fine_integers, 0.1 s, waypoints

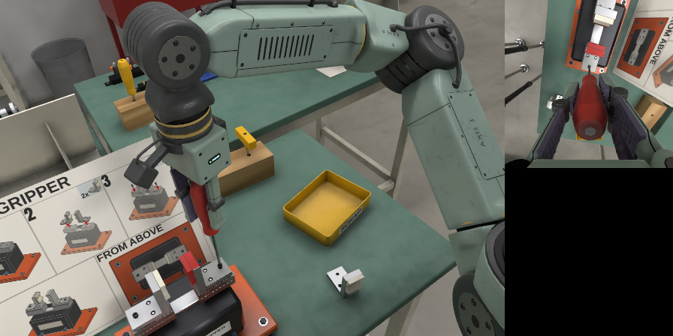R 580 195 295, 0 -1 -100, 100 9 0, 26. Base. Camera 247 363 697, 59 -45 -67, -66 -75 -8
58037,19502,29452,21096,23171,-67,2626,0,0,0

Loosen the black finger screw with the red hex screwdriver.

58044,19487,28734,20893,23354,-66,1693,-52,41,-2
